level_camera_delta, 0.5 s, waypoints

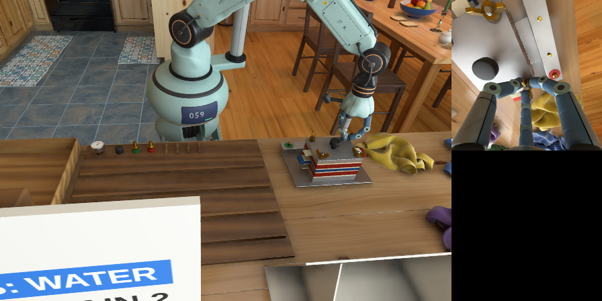R 408 567 794, 0 100 0, 71 0 71, 12, tips 0 -12 146, 12 7 146, -14 6 144. Base. Camera 681, 3 63 77, 100 -5 0

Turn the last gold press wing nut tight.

R502500501501567500488t500512493i484491490m508496496 B500500500
